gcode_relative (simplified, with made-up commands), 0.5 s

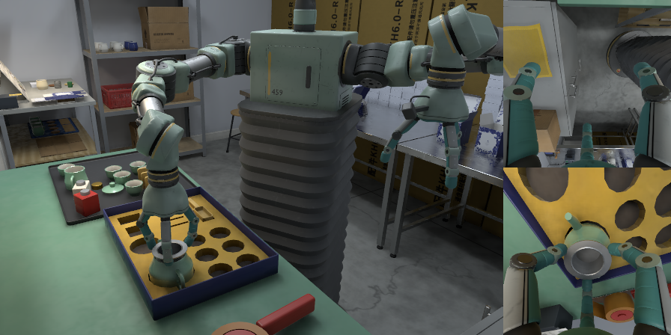R 620 -49 990, 2 1 -100, -12 99 1, 69, tips 0 -42 147, 38 22 147, -37 21 146. L 376 404 1180, 0 0 -100, 0 -100 0, 142, tips 0 82 147, 71 -41 147, -71 -41 147. Base. Camera 1157 428 1456, -82 -43 -38, -47 88 0

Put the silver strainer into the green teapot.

T1 G91 G1 X-1.1 Y-0.4 Z-7.2 A0.0 B0.0 C0.0 S54.6
T2 G91 G1 X0.1 Y0.3 Z-0.2
